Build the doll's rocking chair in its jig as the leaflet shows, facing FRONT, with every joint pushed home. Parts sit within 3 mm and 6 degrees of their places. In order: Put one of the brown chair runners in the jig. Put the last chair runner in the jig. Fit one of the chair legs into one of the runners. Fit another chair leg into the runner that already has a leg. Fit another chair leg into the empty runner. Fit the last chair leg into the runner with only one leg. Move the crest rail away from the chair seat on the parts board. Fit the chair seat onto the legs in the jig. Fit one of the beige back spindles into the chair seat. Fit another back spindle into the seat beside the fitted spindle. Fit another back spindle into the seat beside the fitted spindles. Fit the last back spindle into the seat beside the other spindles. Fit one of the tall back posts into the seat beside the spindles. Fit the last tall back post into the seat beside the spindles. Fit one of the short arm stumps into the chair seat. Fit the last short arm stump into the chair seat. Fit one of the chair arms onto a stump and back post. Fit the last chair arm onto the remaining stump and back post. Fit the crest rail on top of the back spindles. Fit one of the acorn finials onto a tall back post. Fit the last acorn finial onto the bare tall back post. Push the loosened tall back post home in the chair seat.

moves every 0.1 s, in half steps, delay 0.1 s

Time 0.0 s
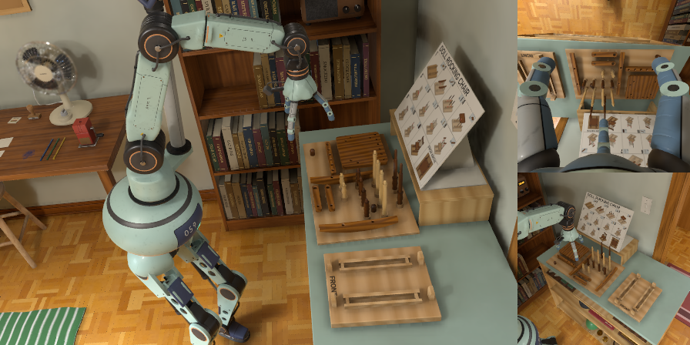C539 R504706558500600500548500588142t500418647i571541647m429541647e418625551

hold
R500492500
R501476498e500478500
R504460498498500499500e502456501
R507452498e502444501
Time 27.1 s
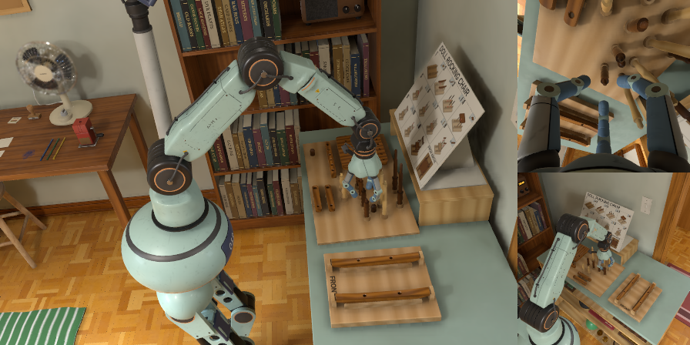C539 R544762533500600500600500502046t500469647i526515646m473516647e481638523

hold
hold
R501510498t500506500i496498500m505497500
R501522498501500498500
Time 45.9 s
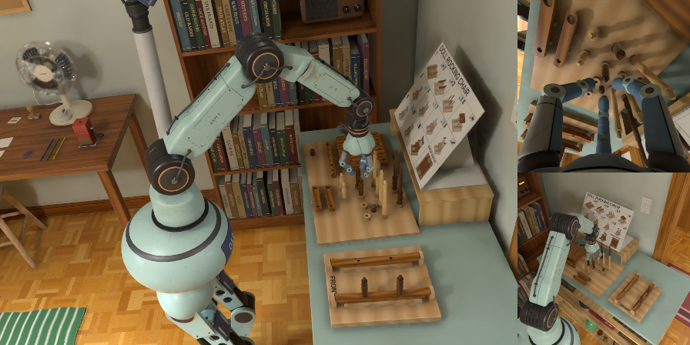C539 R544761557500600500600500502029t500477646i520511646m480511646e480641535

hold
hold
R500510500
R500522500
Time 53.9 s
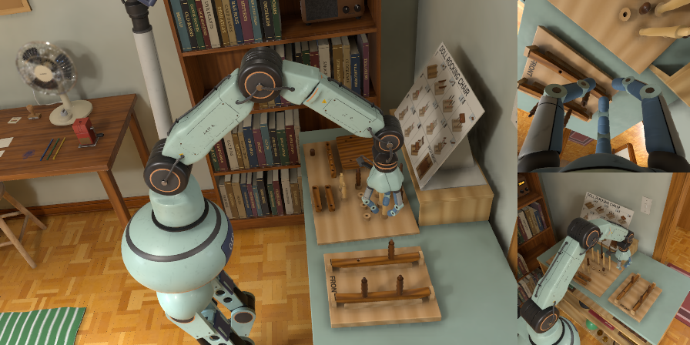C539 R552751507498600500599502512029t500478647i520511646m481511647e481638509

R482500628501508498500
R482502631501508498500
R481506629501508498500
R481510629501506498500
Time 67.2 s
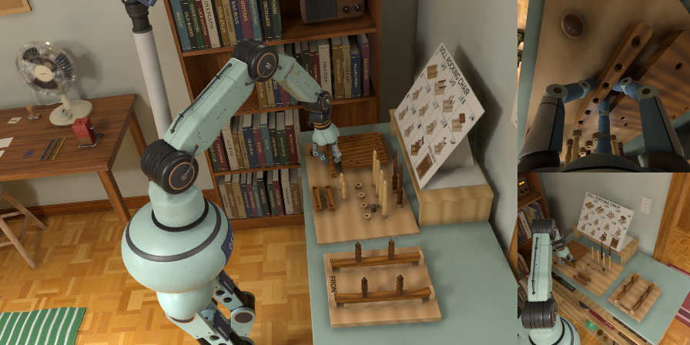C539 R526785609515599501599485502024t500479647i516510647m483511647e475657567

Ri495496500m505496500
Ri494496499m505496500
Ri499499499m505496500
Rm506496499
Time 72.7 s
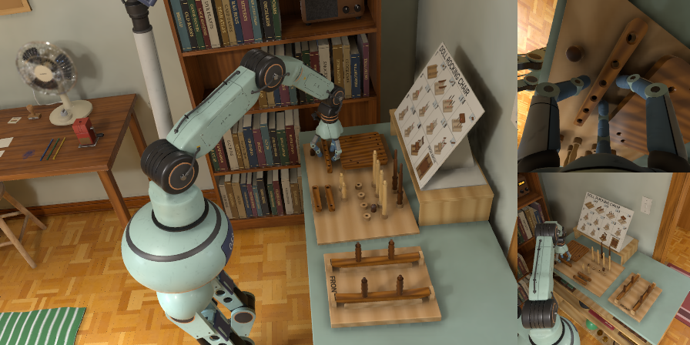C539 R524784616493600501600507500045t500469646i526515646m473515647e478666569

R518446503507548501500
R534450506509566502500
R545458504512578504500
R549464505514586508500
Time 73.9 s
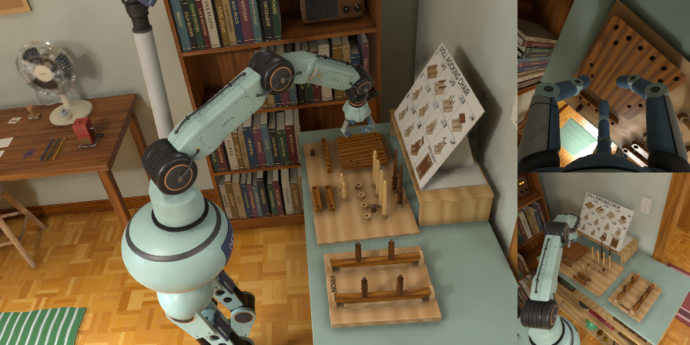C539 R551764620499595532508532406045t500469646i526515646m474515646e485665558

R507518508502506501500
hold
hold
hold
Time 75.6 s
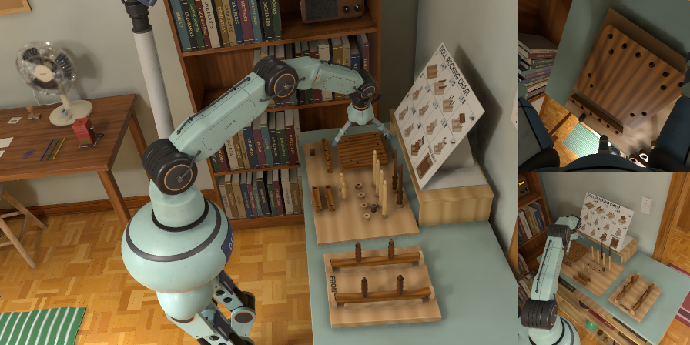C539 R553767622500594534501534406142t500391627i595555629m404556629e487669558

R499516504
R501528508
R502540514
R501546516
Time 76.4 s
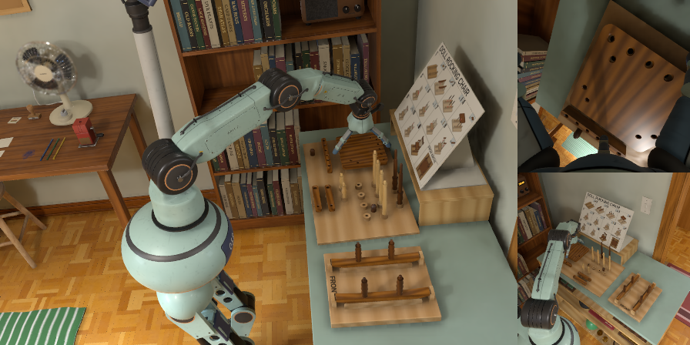C539 R553780626500594534501534406142t500391627i595555629m404556629e488681562

R499506502
hold
hold
Rt500502502i499499501m501499501
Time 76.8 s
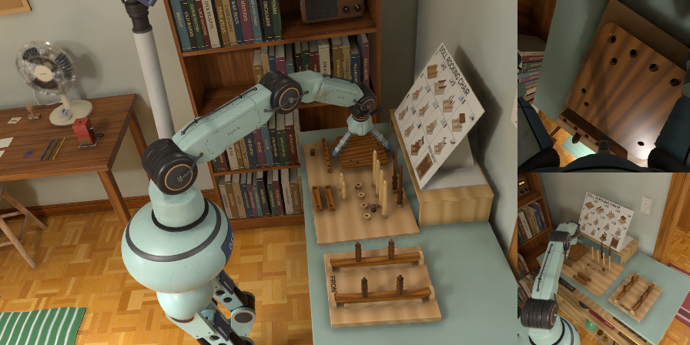C539 R553782626500594534501534406142t500391627i595555629m404556629e489682562

Rt500506505i495497504m505497504
R500502500
Rt500505504i495497503
R500500500t500505504i495498503m502498501
Rt500504504i496498503m502498501
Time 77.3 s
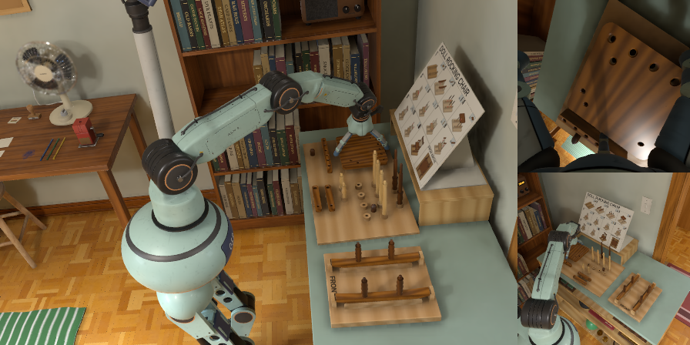C539 R553782626500594534501534406142t500397632i590552633m409553633e489682562

Rt500504503i495498503m503498501
Rt500504503i499500500m504498502
Rt500505503i501500499m499501499
hold
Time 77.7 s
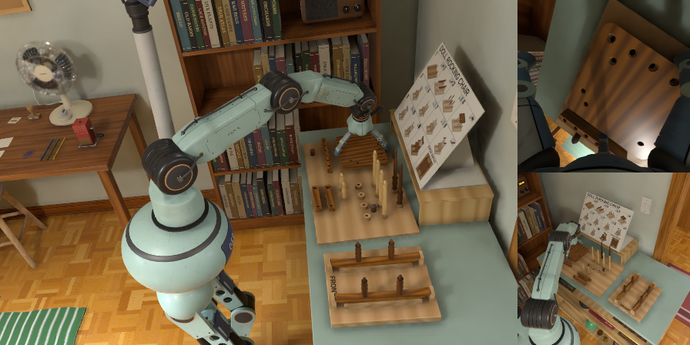C539 R553782626500594534501534406142t500402636i588550634m411551633e489682562

Rt500503503
R500502500t500502502i500501500
Rt500502502
R500502500t500504503
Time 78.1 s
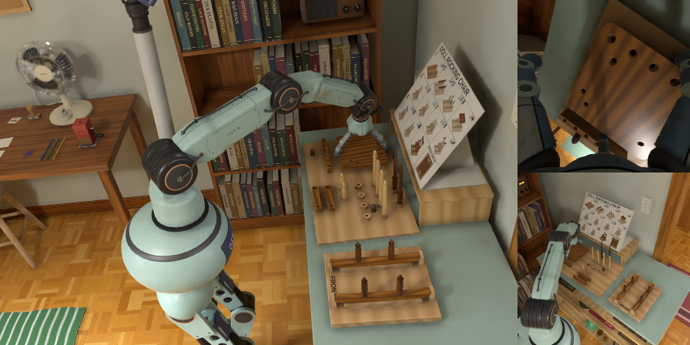C539 R553782626500594534501534406142t500406639i589550634m410552632e489682562

Rt500504503
Rt500504502
Rt500504502
hold
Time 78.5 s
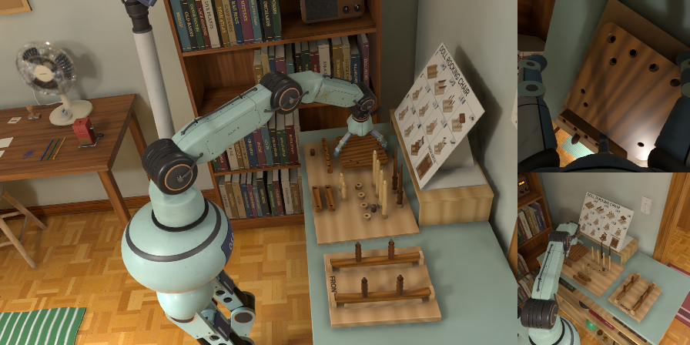C539 R553782626500594534501534406142t500412643i589551633m410552632e489683562

R500498500t500501501
Rt500501501
R500498500
R500498500t500501501
Rt500498498i498499501m502499501
Rt500507502i488493508m512493508
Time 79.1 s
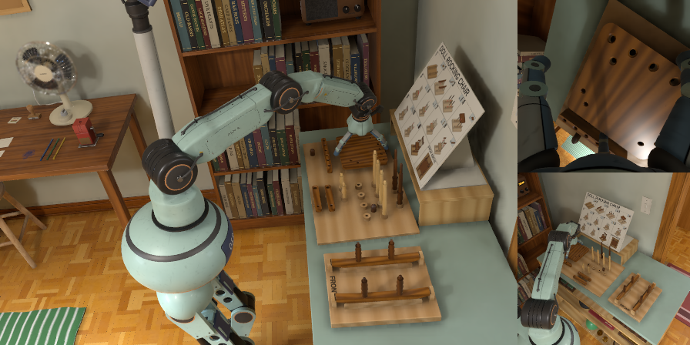C539 R553782626500594534501534406142t500413644i589551633m410552632e489682562

Rt500520505i474485513m526485514
Rt500533507i459476515m541477516
Rt500528505i459478514m541479515
Rt500518502i458482512m542482513
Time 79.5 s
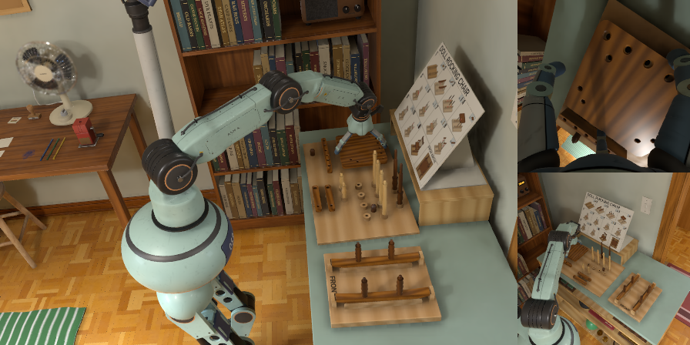C539 R553782626500594534501534406142t500437650i585540638m413541637e489682562

hold
hold
R499498502i458489510
R499494502
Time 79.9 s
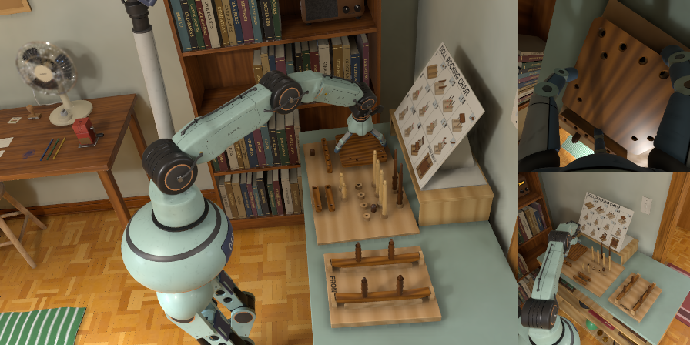C539 R553782626500594534501534406141t500449651i585535639m414537638e489682562

R500490500m542489511
R501486498
R501486498
R500488500
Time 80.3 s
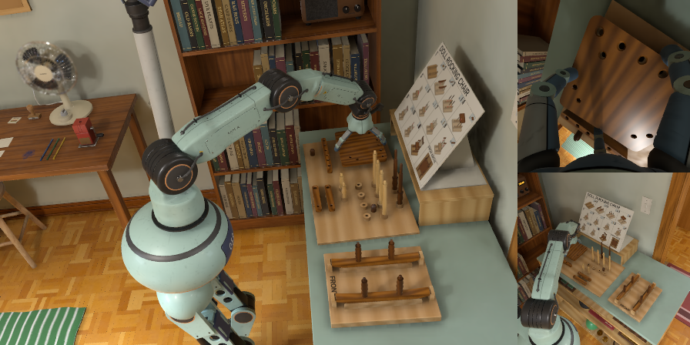C539 R553780627500594534501534406141t500449651i584534639m414536638e488681562

R500490500
R500492500
R498494499
hold
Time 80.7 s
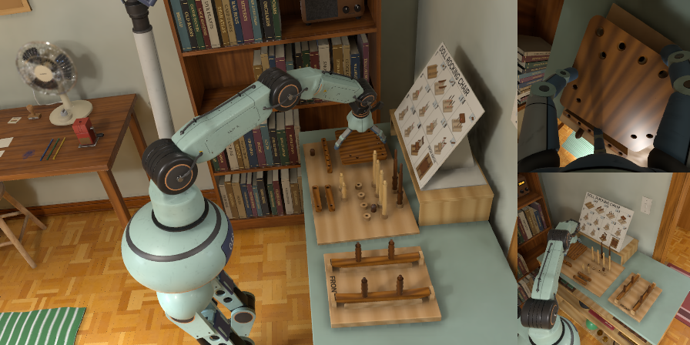C539 R553778627500594534501534406141t500449651i584534639m414536638e488680562

R500498500
hold
hold
hold
R498488499
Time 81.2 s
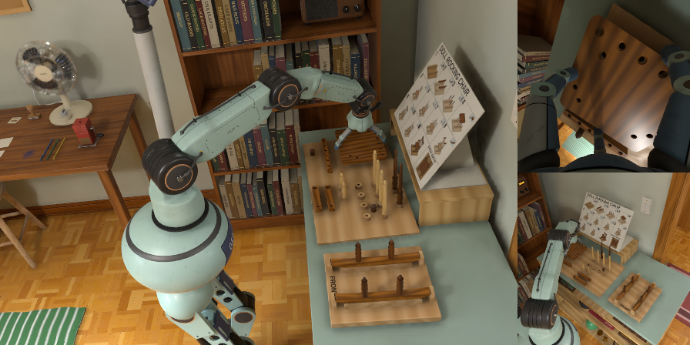C539 R553778627500594534501534406141t500449651i584534639m414536638e488679562

R498476499
R500462500
R500452500
R500442497
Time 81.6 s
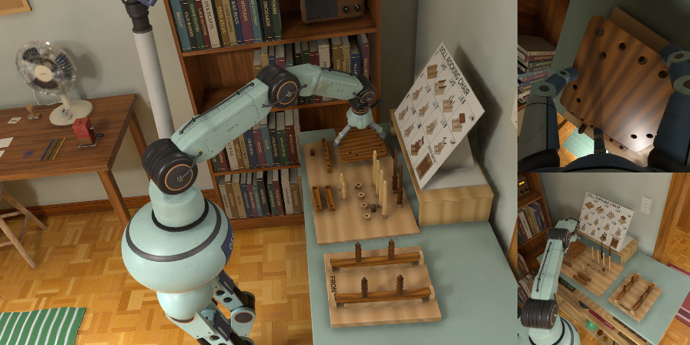C539 R553774626500594534501534406141t500449651i584534639m414536638e487676561

R498438493
R495440484
R495440471
R492440451
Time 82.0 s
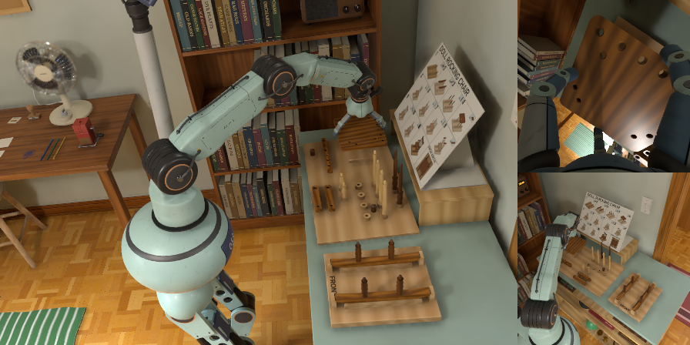C539 R553761625500594534501534406141t500449651i584534639m414536638e485667559

R487440435498500499500
R486444423497502500500
R485450418
R485460412
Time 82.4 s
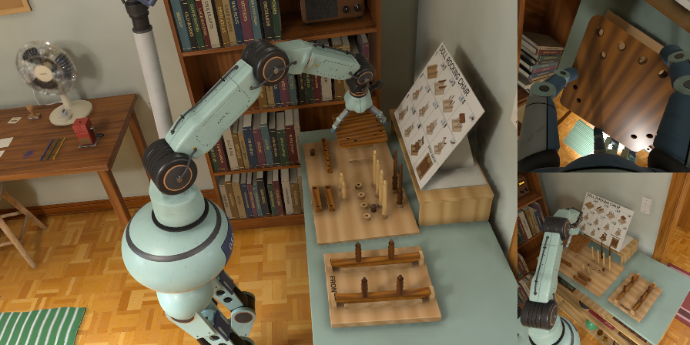C539 R550748612501594534501534406141t500449651i584534639m414536638e481651551

R487468409
R488474405
R489480403497500500500
R489488403496502502500
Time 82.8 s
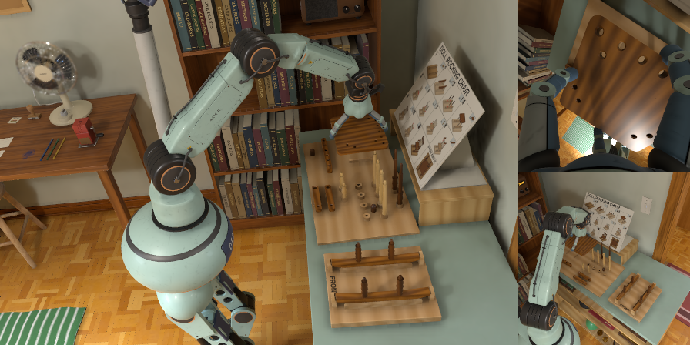C539 R547741592501594534501534406141t500449651i584534639m414536638e477638540

R488494405
R489498403
R492500403497500500500
R493504404
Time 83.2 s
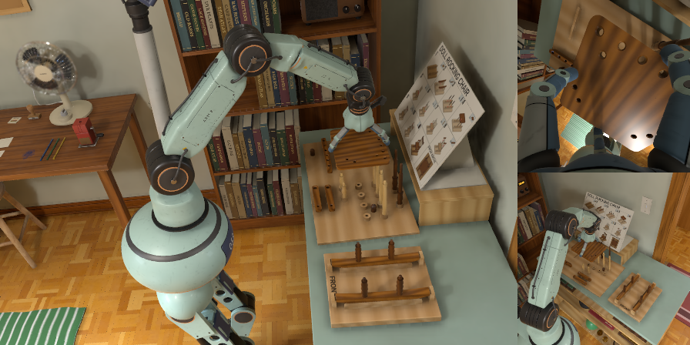C539 R545739570501594533500533406141t500449651i584534639m414536638e473632529

R493506404497502500500
R492506403
R492506403
R493508404496500502500
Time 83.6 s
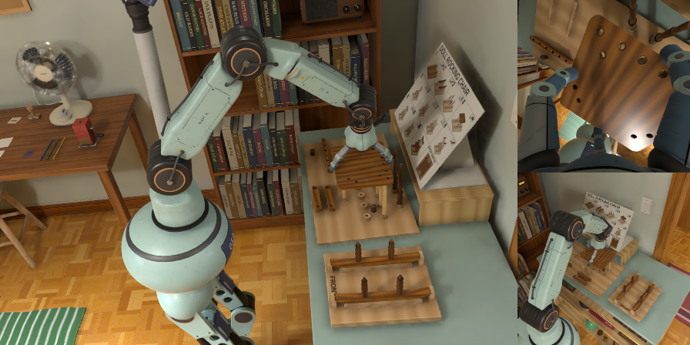C539 R543740549501595532499532405141t500449651i584534639m414536638e472629520

R496508404
R498508405497502500500
R496510404
R498508405
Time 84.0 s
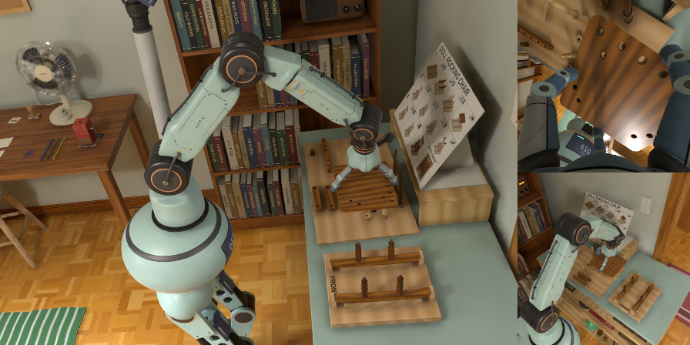C539 R542742527501595531498531405141t500449651i584534639m414536638e472628511

R501508404497500500500
R502510403
R502510403
R502510406497502500500
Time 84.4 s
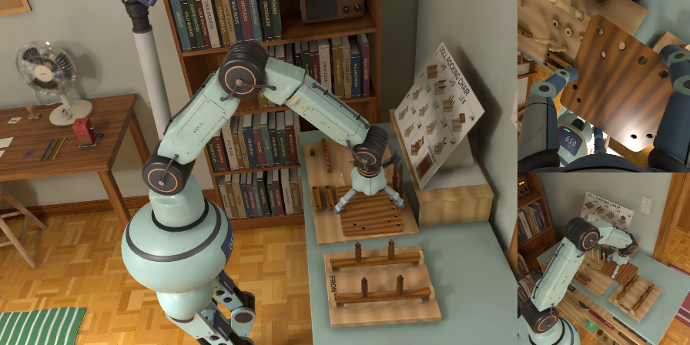C539 R541745506501595530498530405141t500449651i584534639m414536638e473631501

R503510414
R503510421
R503510431
R503510444
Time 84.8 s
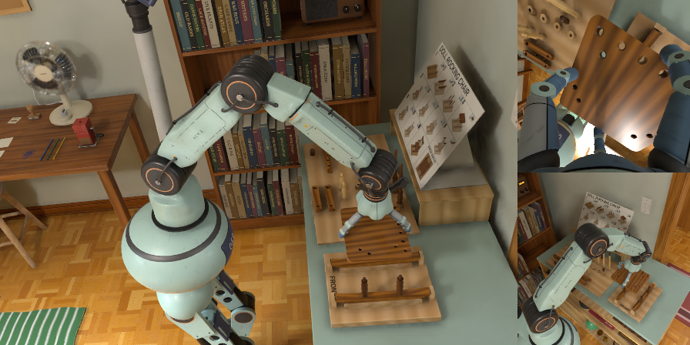C539 R542747486501595530497530405141t500449651i584534639m414536638e475635492

R500510457
R500512470
R501514483
R501516493
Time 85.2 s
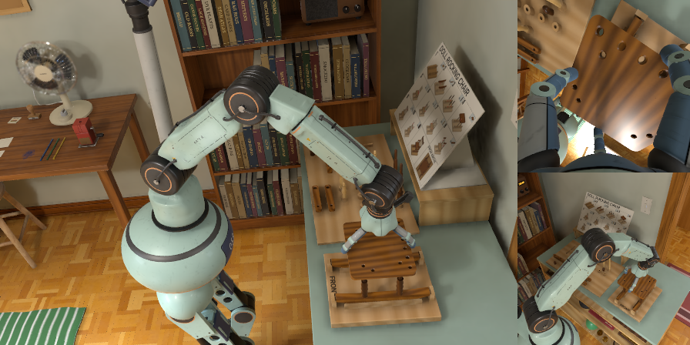C539 R542750476501595530497530405141t500449651i584534639m414536638e477638487

R501516498
hold
R500502500
hold
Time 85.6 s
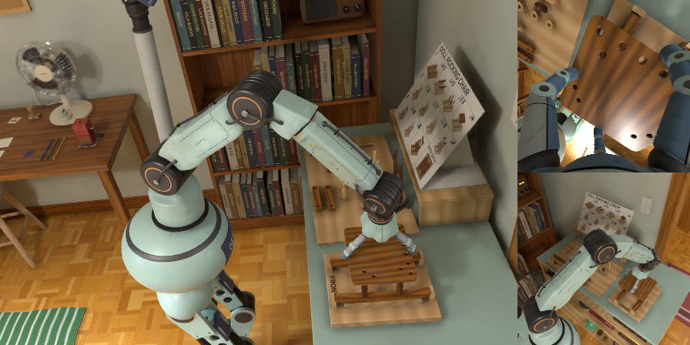C539 R542753475501596530497530405141t500449651i584534639m414536638e478640486

R499498502
hold
R500498500
hold
hold
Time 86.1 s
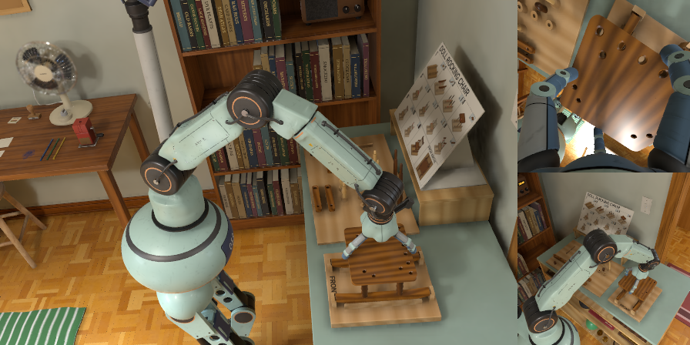C539 R542753475501596530497530405141t500449651i584534639m414536638e478640486

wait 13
R500506497
R500514497499500502500
R500516497
R501512498
